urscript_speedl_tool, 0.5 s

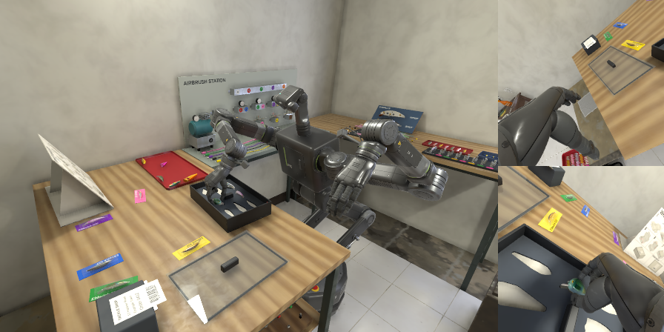R -133 576 954, 0 100 0, -84 0 -54, 19, tips 14 23 124, 15 70 125, 7 45 63, -10 43 56, -22 42 51. L 270 408 657, 0 100 0, 77 0 64, 96, tips 15 12 123, 21 -106 124, 4 -106 125, -13 -107 122, -28 -104 102. Base. Camera 625, 0 41 91, 100 0 0

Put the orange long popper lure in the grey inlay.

speedl(in_tool([-0.127, -0.009, -0.085, 0.00, 0.00, 0.13]), a=5) # right
rq_move(201) # right
set_thumb([0.000, 0.000, 0.000]) # right
set_index([0.000, 0.000, 0.000]) # right
set_middle([0.000, -0.003, 0.015]) # right
set_ring([0.000, -0.002, 0.009]) # right
set_little([0.001, -0.005, 0.008]) # right
speedl(in_tool([0.000, 0.001, 0.000, 0.00, 0.00, 0.00]), a=5) # left
rq_move(0) # left
set_thumb([0.000, 0.000, 0.000]) # left
set_index([0.000, 0.000, 0.000]) # left
set_middle([0.000, 0.000, 0.000]) # left
set_ring([0.000, 0.000, 0.000]) # left
set_little([0.000, 0.000, 0.000]) # left
set_base([0.000, 0.000, 0.000])
